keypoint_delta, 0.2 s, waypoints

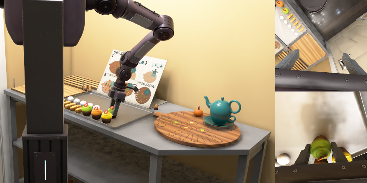R -95 629 1703, -22 97 -9, 37 0 -93, 51. L -610 73 1822, 0 100 0, -99 0 -16, 110. Base. Camera 665, 2 29 96, 100 -5 0

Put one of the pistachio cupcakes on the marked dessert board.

R505482499502500495499500504 L500500500500500500500500500 B500500500
